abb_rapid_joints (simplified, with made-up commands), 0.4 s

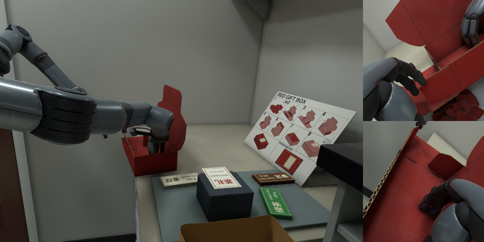R joints 73 26 -78 73 96 -44 -27, 599 102 879, 1 1 -100, 16 99 1, 64, tips 16 6 123, 27 86 125, 6 87 124, -16 87 121. L joints 25 112 -69 120 -57 -10 164, 463 336 920, 23 -18 -96, -97 4 -24, 67, tips 17 -7 123, 28 -95 123, 6 -87 125, -16 -87 121. Torso joints 671. Base. Camera 434 -699 1275, 30 91 -27, 95 -30 5
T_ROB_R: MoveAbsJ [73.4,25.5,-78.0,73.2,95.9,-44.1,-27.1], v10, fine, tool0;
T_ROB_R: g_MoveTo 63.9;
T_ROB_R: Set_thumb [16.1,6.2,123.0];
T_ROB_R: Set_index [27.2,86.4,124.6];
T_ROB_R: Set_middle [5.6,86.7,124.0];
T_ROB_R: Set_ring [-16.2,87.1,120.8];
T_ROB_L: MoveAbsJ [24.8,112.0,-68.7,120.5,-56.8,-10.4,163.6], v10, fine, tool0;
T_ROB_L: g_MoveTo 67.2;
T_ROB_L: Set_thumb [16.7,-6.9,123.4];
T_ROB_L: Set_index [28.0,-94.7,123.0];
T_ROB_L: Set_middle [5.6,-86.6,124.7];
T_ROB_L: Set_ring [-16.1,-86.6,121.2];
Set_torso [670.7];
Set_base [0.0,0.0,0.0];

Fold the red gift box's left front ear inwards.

T_ROB_R: MoveAbsJ [72.4,25.0,-78.1,72.0,96.3,-43.7,-28.5], v20, fine, tool0;
T_ROB_R: g_MoveTo 62.0;
T_ROB_R: Set_thumb [16.7,8.1,123.6];
T_ROB_R: Set_index [27.0,85.6,125.2];
T_ROB_R: Set_middle [5.6,85.7,124.7];
T_ROB_R: Set_ring [-16.7,87.8,120.8];
T_ROB_L: MoveAbsJ [42.8,102.0,-85.5,116.4,-19.2,-8.8,124.4], v200, fine, tool0;
T_ROB_L: g_MoveTo 61.0;
T_ROB_L: Set_thumb [16.2,-6.2,123.9];
T_ROB_L: Set_index [26.5,-81.2,125.4];
T_ROB_L: Set_middle [5.6,-86.5,124.7];
T_ROB_L: Set_ring [-16.0,-86.8,121.2];
Set_torso [669.0];
Set_base [-0.1,0.0,-0.1];
